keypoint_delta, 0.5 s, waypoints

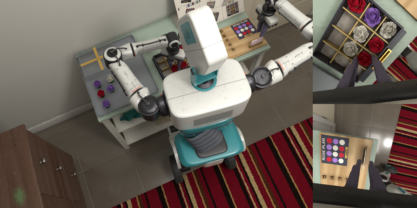R 432 1334 972, 0 100 0, 39 0 -92, 22. L -46 1402 824, 0 100 0, 93 0 -37, 40. Base. Camera 1461, -10 92 39, 99 11 0

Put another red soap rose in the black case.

R500500500500500501499500501 L500495500514499494486499506 B500500500
